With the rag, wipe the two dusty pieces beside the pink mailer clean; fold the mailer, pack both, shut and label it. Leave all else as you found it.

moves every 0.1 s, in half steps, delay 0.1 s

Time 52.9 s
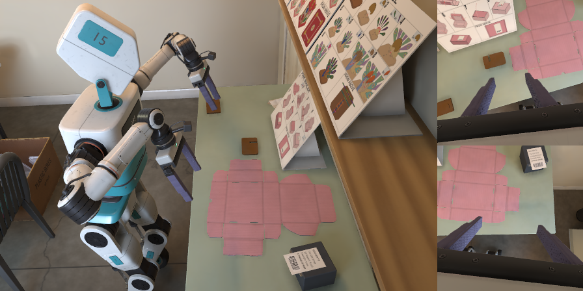C539 R468721479537593495485500401128e402679422 L485721596537593494485500401070e441685667

hold
E490498
E466496
E438492
E421491
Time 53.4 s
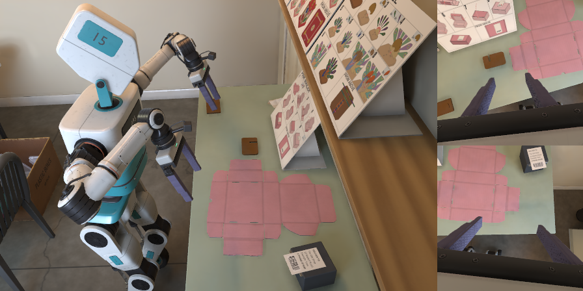C539 R468721479537593495485500401128e402679422 L485721596537593494485500401070e441685667

E427491
E453494
hold
hold
hold
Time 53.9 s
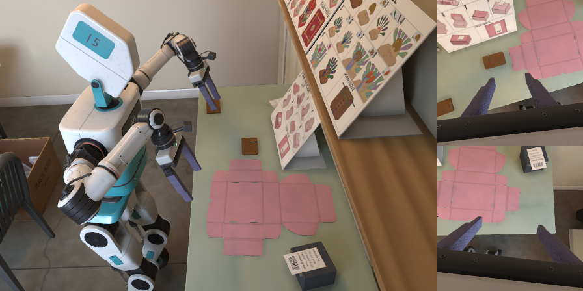C539 R468721479537593495485500401128e402679422 L485721596537593494485500401070e441685667

hold
hold
hold
R514546498500498500460 L516528461498528498520
R528594497500496500460 L531556420497556496500
R534612494500496500460 L537568406497564496500
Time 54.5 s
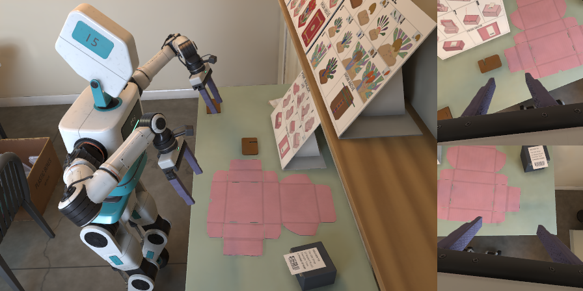C539 R470728478537593495486500401128e403681422 L487725590537592488471499404070e443686667

R532608495500496500500 L537566406495564497500
R530606497500494498460e511534496 L535564407495564497500
R532608497500494498460e514532498 L535564407495566497500
R534608496502496498460e518538499 L535566407495566497500
R532600497502496498460e518534501 L535566407493564495500
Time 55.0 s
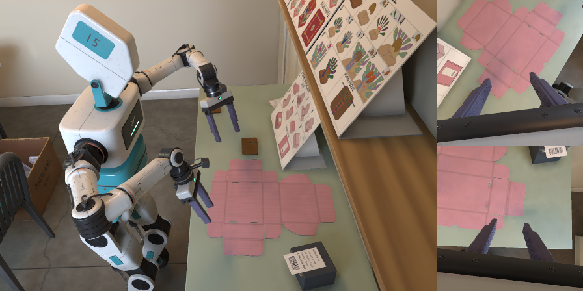C539 R479759477537593496491500400051e407691420 L497743564523591466420498440090e455695658

R518560497500496500460 L535566407493564495500
R506518499500498500479 L537564406495564495500
L537564406495564495500
R500500500 L532562413495560497500
L519538446497538496500
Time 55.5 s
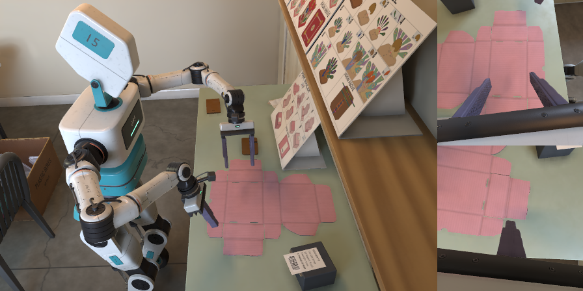C539 R482770477537593497493500400000e410696421 L507761538500589454400499497090e468707637

L507512483497512496500
hold
hold
hold
hold
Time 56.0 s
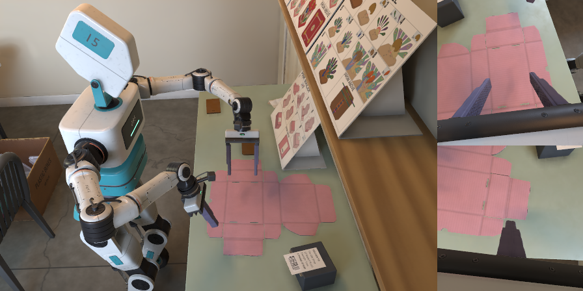C539 R482770477537593497493500400000e410696421 L508764534496588453400500508090e470710629

L502500500
hold
hold
hold
R500526502 L500524488
R503552504 L500548476
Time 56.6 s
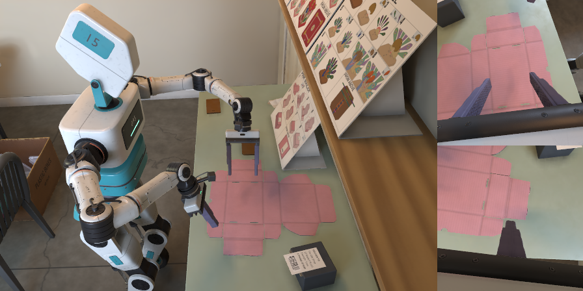C539 R482770477537593497493500400000e410696421 L509764534497588453400500507090e470710628

R503562504 L499558472
R502562502 L499556472
R500560502 L500556474
R500556502 L500556474
R500544500 L498556476
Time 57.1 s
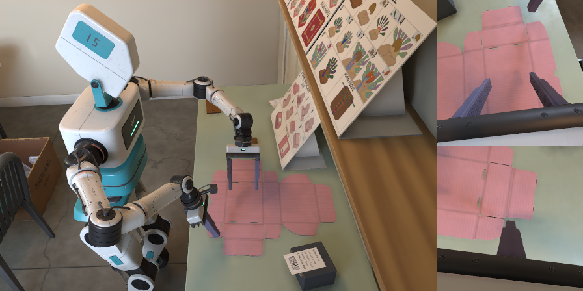C539 R482784478537593497493500400000e414703422 L509777527496588453400500508090e471717622

R500528498e505506503 L499558480e500522476
R498512500 L500554488
L499548496
R500504500500500500500 L500534502
hold
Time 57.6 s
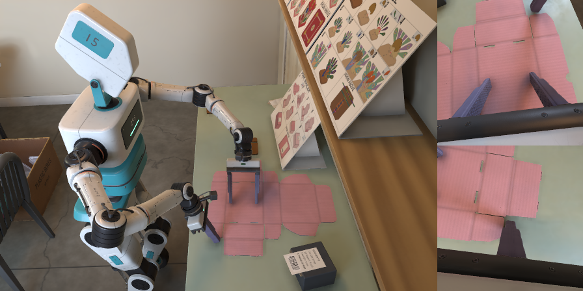C539 R482792478538593497493500400000e415705422 L508791522497588452400500508091e470723617

hold
R504504510
R505504517
R505496517
R504484511
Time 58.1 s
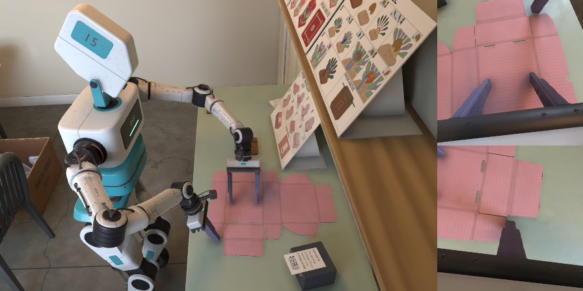C539 R482792478538593497492499400000e417705423 L508791522496588452400500508091e470723617

R505466515
R506454523
R506448537
R507448554e528468522
R509468578
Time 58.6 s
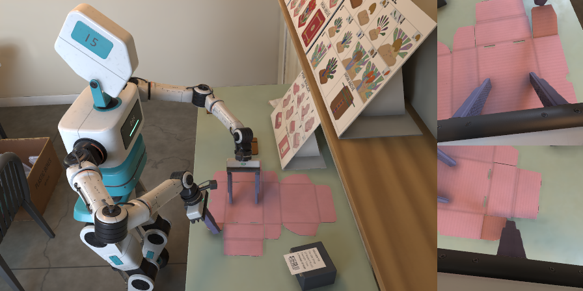C539 R482782482537593496492499400000e418701424 L508791522496588452400500508091e470723617

R512494593506500499500
R511522587522500498500
R509540576542500497500
R507554566552500497500
R509554561548498496500
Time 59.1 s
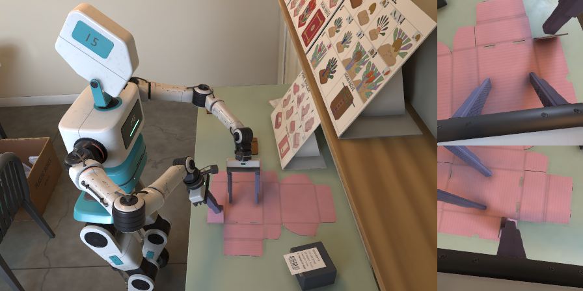C539 R484782505538592511492515401000e428703431 L508791522496587452400500508091e470723617

R506534537530498497500e484532489
R503508508508500499500
R502482477484500501500
R501458449464500504500
R499448435452500504500
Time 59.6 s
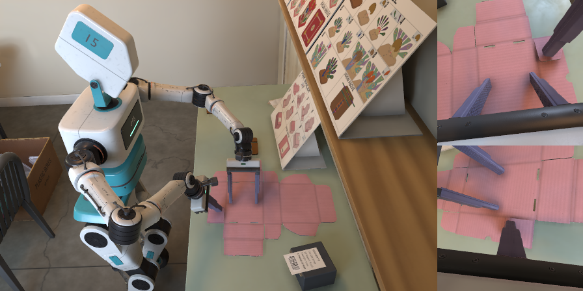C539 R485787511540588526493531405000e425708429 L508791522496588452400500508091e470723617

R495452434450500505500e527440528
R477472439468500503500e499462504
R470496444e465490472
R513510445e470502477
R566516448
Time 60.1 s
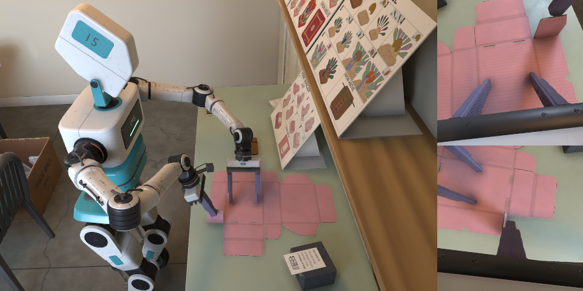C539 R480777496538592498493500400000e424698429 L508791522496587452400500508091e470723617

R598518457
R607518463
R610518465
R610518467e543510537
R610518467
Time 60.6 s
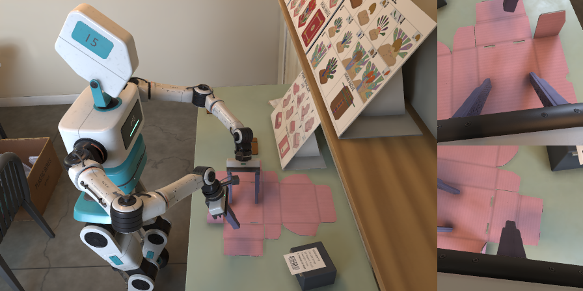C539 R504781483537593498493500400000e428701432 L508791522496588452400500508091e470723617

R608522467
R600536470
R583548475
R550540485
R520524497
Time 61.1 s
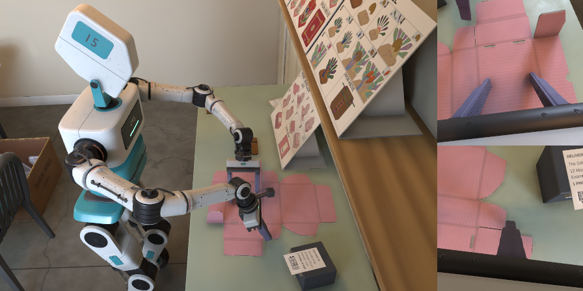C539 R530789474537593498493500400000e440708444 L508791522496588452400500508091e470723617

R506512511
R505504519
R505494515
R504482511500500500500
R505468515
